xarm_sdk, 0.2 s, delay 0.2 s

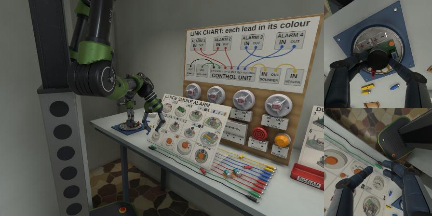R 267 -114 137, -4 -3 -100, -87 50 2, 21, tips 0 -20 145, 12 18 147, -12 18 146. L 266 269 61, -1 -2 -100, 18 98 -2, 45, tips 0 32 146, 12 -29 147, -12 -30 147. Base. Camera -73 -860 474, 44 85 -27, 89 -46 1
right.set_servo_cartesian([267.1, -114.3, 136.6, 179.0, -2.6, -119.8])
right.set_gripper_position(139)
right.move_thumb(0.0, -19.8, 145.3)
right.move_index(11.5, 18.1, 146.7)
right.move_middle(-11.5, 17.9, 146.5)
left.set_servo_cartesian([266.2, 268.5, 61.2, -178.9, -0.4, 169.8])
left.set_gripper_position(303)
left.move_thumb(0.0, 32.5, 145.5)
left.move_index(11.5, -29.5, 146.6)
left.move_middle(-11.5, -29.7, 146.6)
base.move(0.0, 0.0, 0.0)

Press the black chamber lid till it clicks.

right.set_gripper_position(140)
right.move_thumb(0.0, -19.6, 145.9)
right.move_index(11.5, 18.2, 146.7)
right.move_middle(-11.5, 18.2, 146.6)
left.set_servo_cartesian([266.6, 268.6, 65.6, -178.9, -0.4, 169.8])
left.set_gripper_position(356)
left.move_thumb(0.0, 35.5, 145.5)
left.move_index(11.5, -34.6, 146.6)
left.move_middle(-11.5, -33.4, 146.6)
